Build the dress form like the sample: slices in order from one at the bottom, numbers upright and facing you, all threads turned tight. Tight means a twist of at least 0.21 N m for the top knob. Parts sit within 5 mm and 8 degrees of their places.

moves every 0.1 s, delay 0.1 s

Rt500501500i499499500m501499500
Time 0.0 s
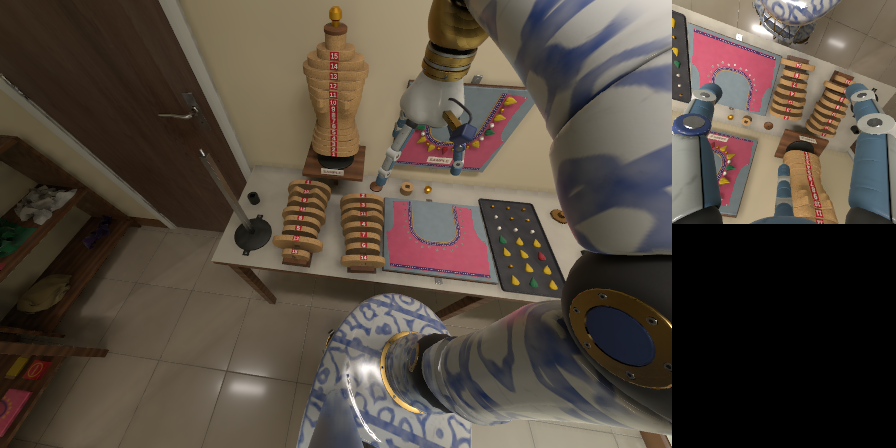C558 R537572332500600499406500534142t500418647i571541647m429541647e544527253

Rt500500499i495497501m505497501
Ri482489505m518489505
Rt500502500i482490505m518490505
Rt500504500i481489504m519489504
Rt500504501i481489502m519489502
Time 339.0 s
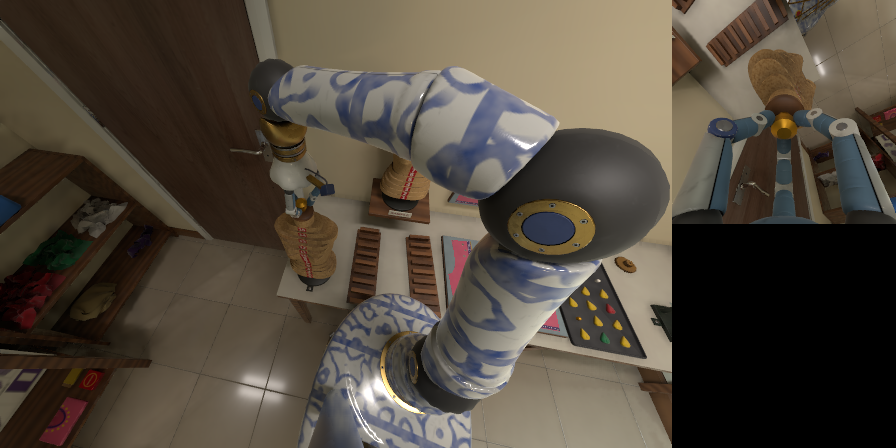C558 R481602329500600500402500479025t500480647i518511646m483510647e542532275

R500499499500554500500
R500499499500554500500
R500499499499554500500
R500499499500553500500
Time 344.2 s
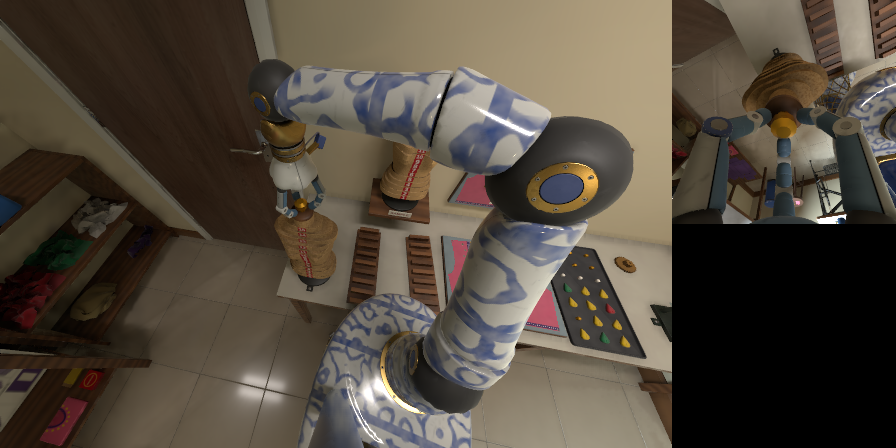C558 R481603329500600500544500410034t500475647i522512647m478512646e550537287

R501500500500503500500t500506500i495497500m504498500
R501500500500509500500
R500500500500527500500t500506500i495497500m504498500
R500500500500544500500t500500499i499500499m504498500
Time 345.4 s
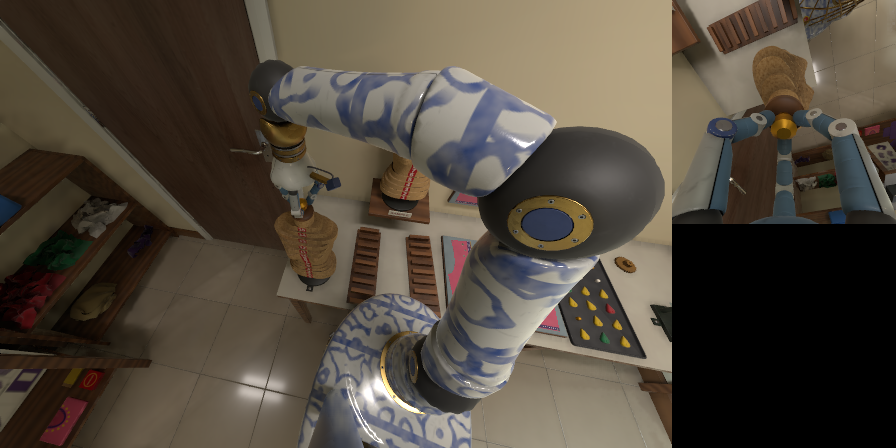C558 R481603329500600500408500460025t500480646i518510646m483511646e542532276

R500499500500554500500
R500499500500554500500
R500499500500554500500
R500499500500554500500
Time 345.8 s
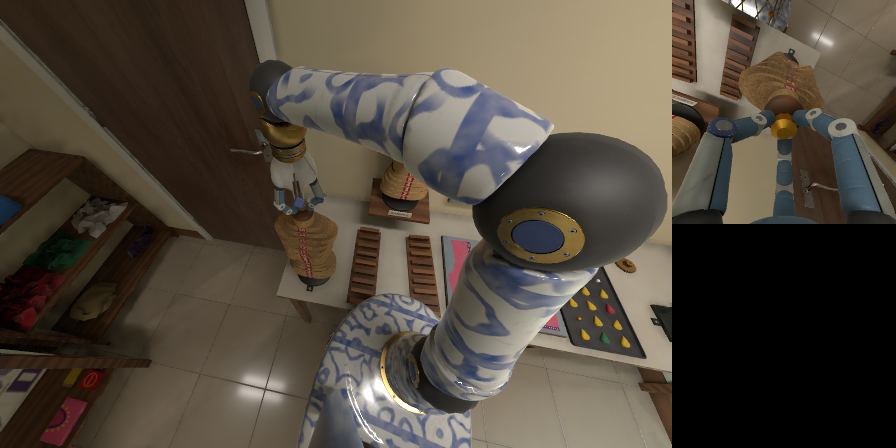C558 R481603329500600500408500539025t500479647i518510646m483511646e540532274

R500499500500554500500
R500499500500554500500
R500499500500554500500
R500499500500554500500
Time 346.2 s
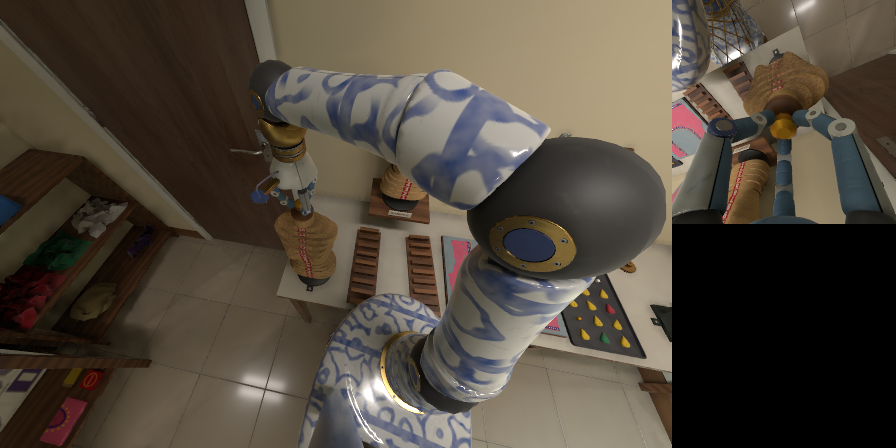C558 R481603329500600500466500594025t500479647i517510646m483511646e538531272

R500499500500554500500
R500499500500554500500
R500499500500554500500
R500499500500553500500m509492495
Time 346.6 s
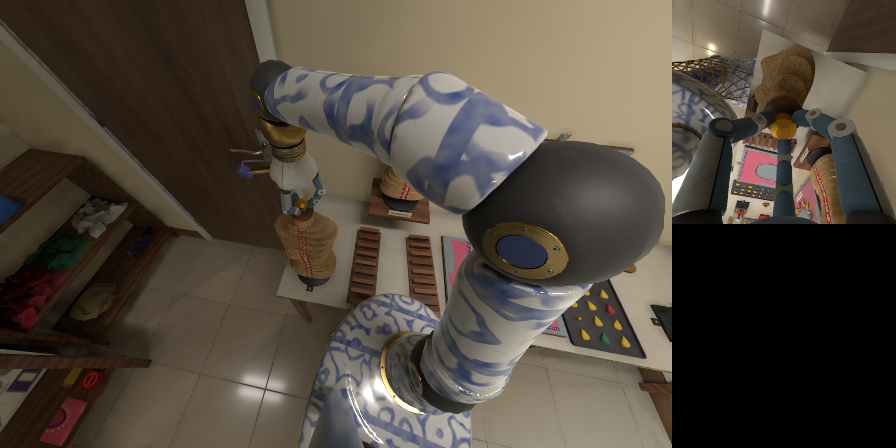C558 R481603329500600499546500589025t500479647i517510646m482511646e537531271

R500499500500554500500
R500499500500554500500
R500499500500554500500
R500499500500550500500
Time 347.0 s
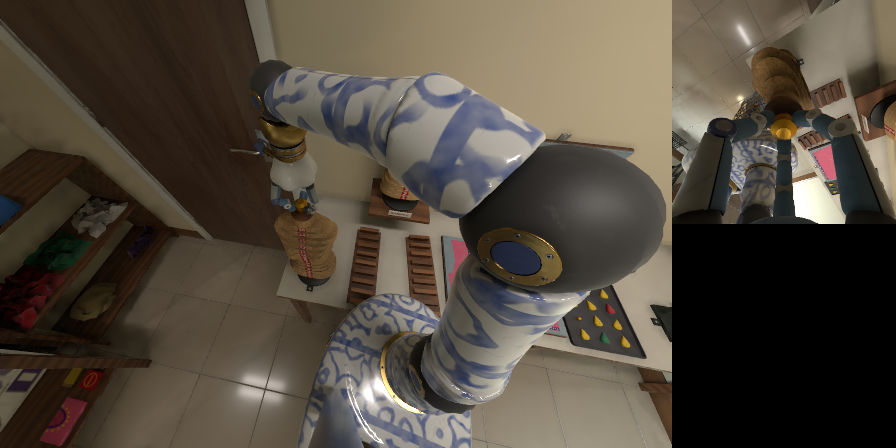C558 R481603329500600499596500527025t500480647i517510646m482511646e536531270

R500499500500532500500
hold
hold
R500500500m508490495
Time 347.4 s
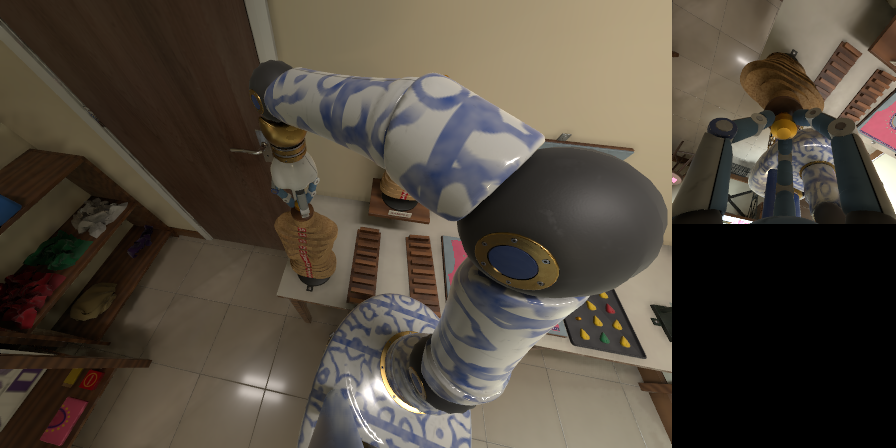C558 R481603329500600499598500480025t500480647i518509647m483512646e535531269

hold
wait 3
R500499500500498500500t500509497i489495495m508492496
R500498500500492500500t500504499i495498498m503496498
R500499500501475500500t500499500i501500500m500501500
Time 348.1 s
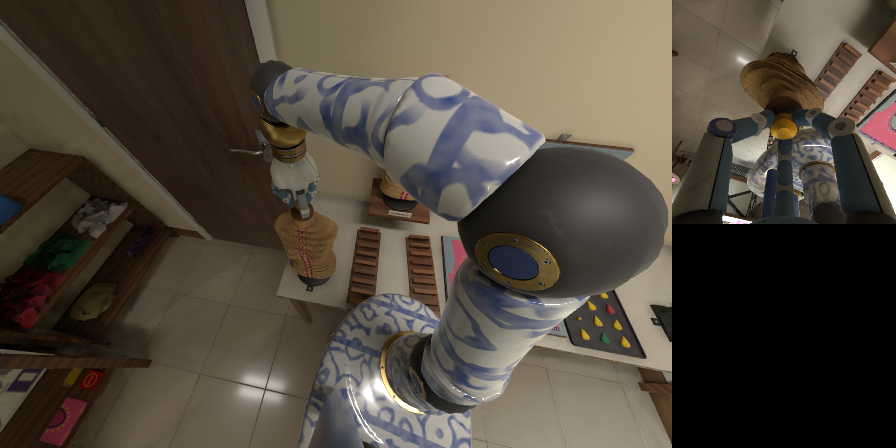C558 R481603329500600500598500482025t500480647i518510647m483511646e535531269

R500499500501459500500m499501500
R500499499500452500500t500498500i502499500m500502500
R500500500500450500500t500498500i502500500m499502500
R500500500500450500500t500497500i503501500m498501500
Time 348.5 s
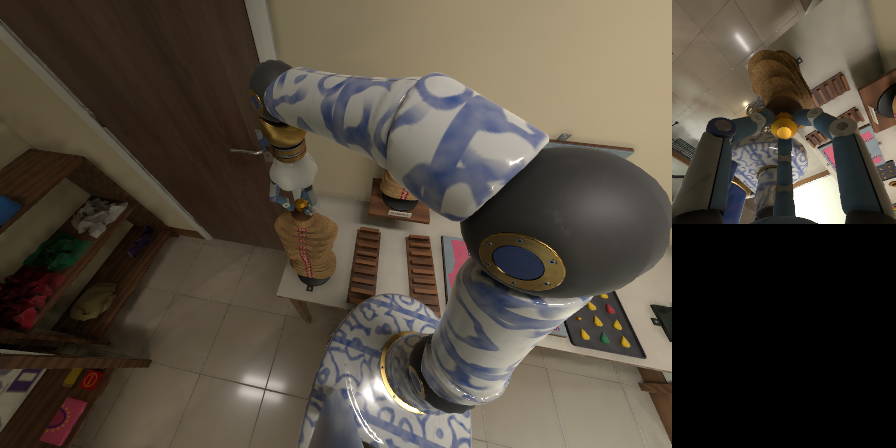C558 R481603329500600500594500534029t500478647i520511647m481512647e536531270

R500500500500450500500
R500500500500450500500
R500500500500454499500i501501500m499500500
R500499500500471499500
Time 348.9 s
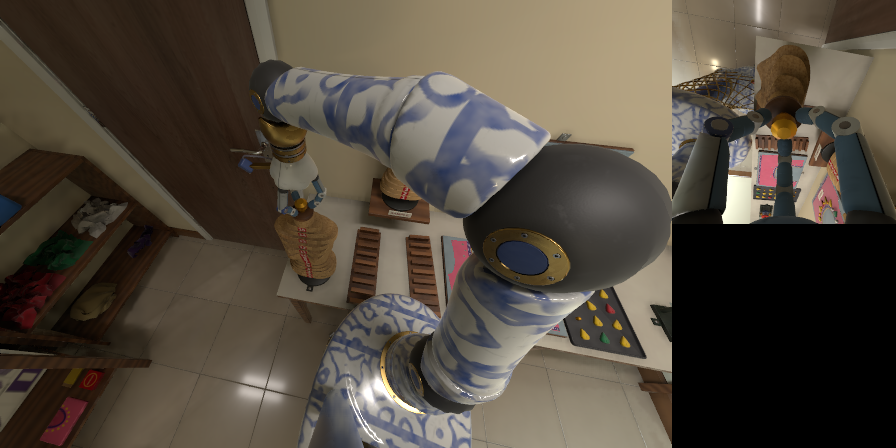C558 R481603329500600500545500590034t500475647i522512647m480513647e537531270

Rm499500500
R501500500
hold
Rt500504500i496499500m502498500
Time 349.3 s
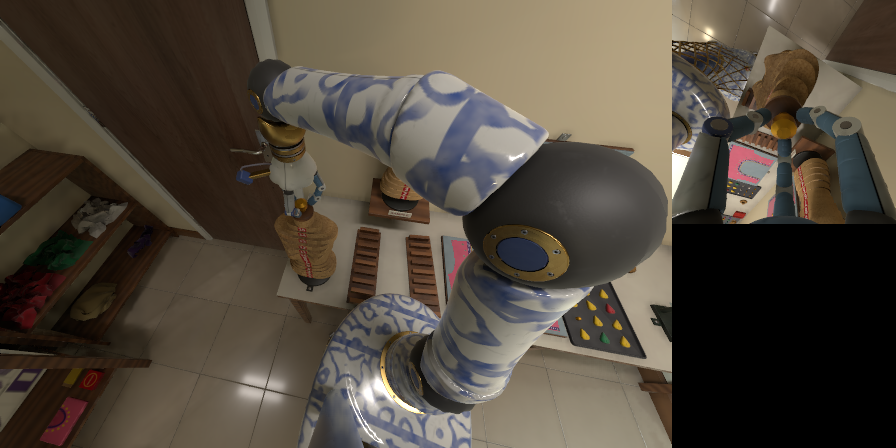C558 R481603329500600500520500598035t500475647i523512647m479513647e537531271

Rt500506500i494498500m504497500
R501500500500502500500t500506500
Ri495497500m504497500
Ri498498499m501499500
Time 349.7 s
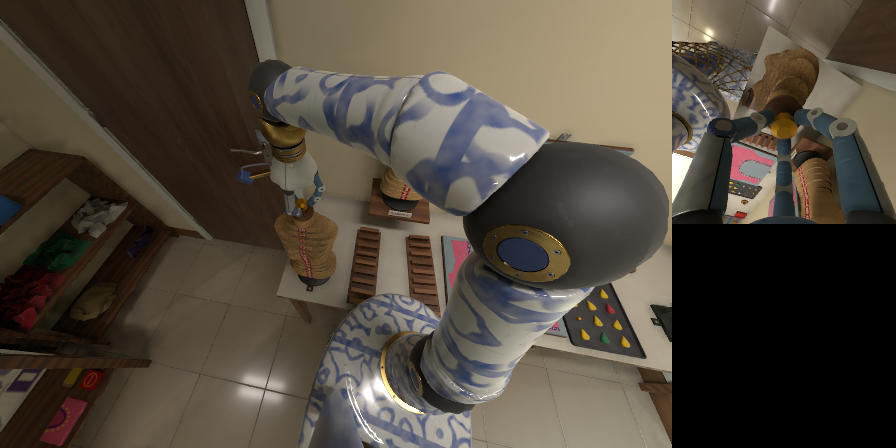C558 R481603329500600500522500598028t500479647i519511647m481511647e537531271

R500500500500501500500t500512494i485491492m513492493
Rt500522488i473485482m525485484
Rt500529482i466481473m532481475
R501499500500501500500t500528484i467481475
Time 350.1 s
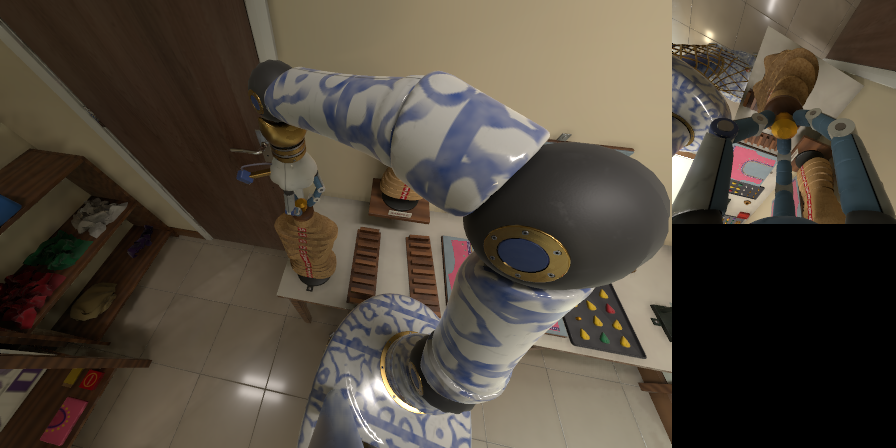C558 R481603329500600500523500597024t500480647i518510647m483510646e537531271

R501499500500504500500t500522488i473484482m525485483
R501499500500506500500t500519490i475486485m522486486
R500499500500507500500t500522488i472485481m525484483
R500499500500508500500t500524486i469484478m528482480
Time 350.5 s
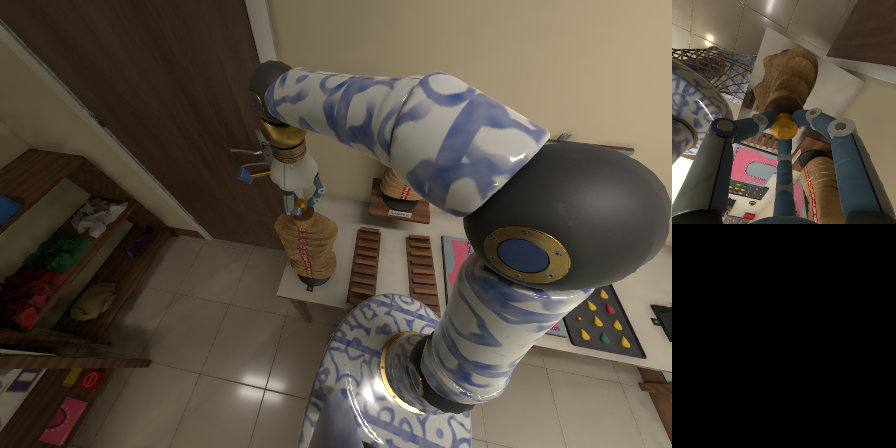C558 R481603329500600500529500596023t500481646i518509646m484511646e537531271

R501499500500508500500t500527484i466482475m530480477
R500499500500508500500i466483475
R500499500500508500500i465484475
R500499500500508500500
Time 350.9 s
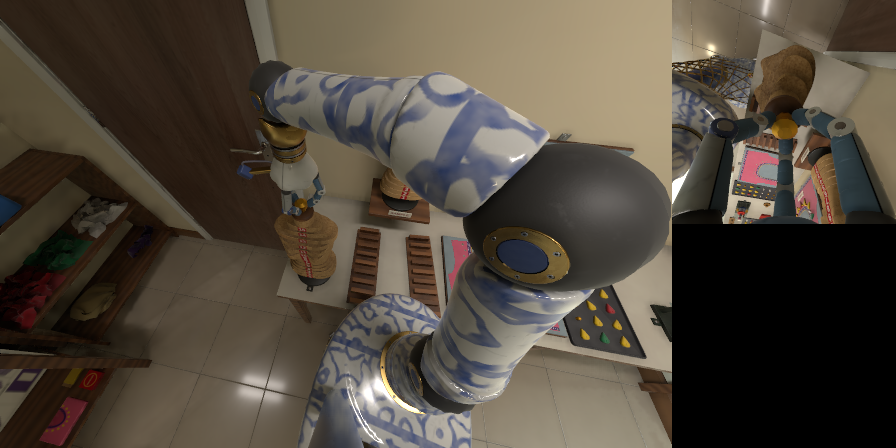C558 R481603329500600500539500592023t500481646i519508646m485512646e537531271

R500499501500509500500
R500498501500509500500
R500499500500508500500i464485475m528478478
R500499500500508500500
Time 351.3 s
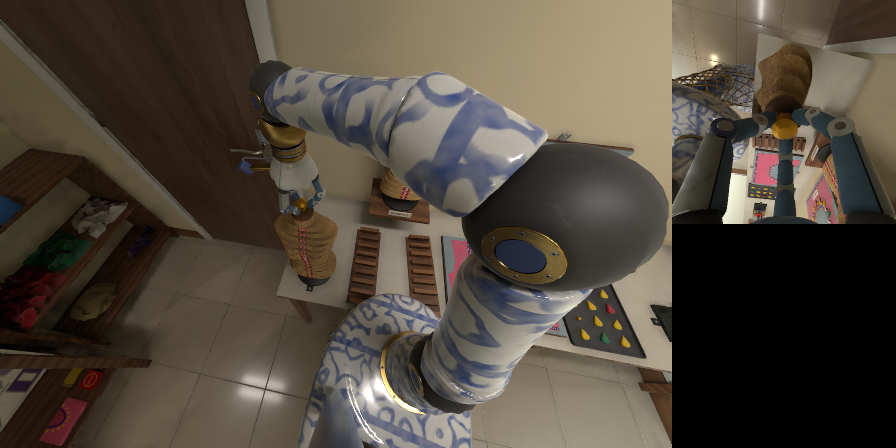C558 R481603329500600500551500586023t500481646i518508646m485512646e536531270

R500498501500509500500
R500499501500508500500
R501499500500506500500
R501498500500505500500
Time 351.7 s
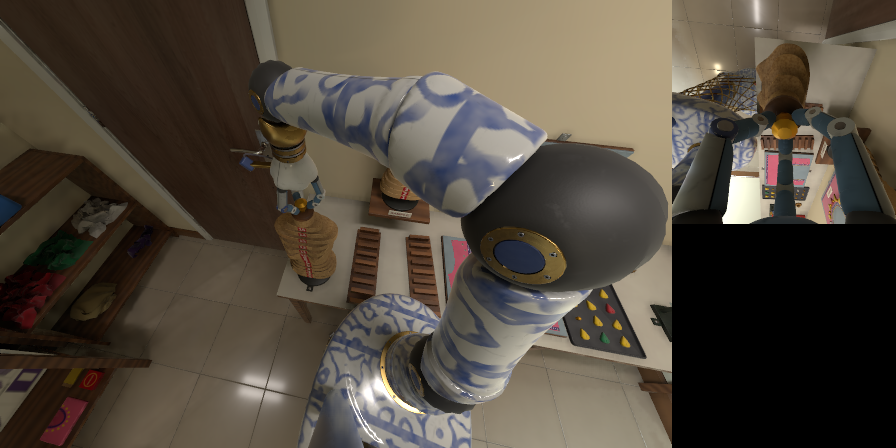C558 R481603329500600500560500580023t500481646i518508646m484511646e536531271

R500499500500504500500i464486475
R500499500500503500500
R500498501500503500500i464487475m527477477
R501499501500503500500
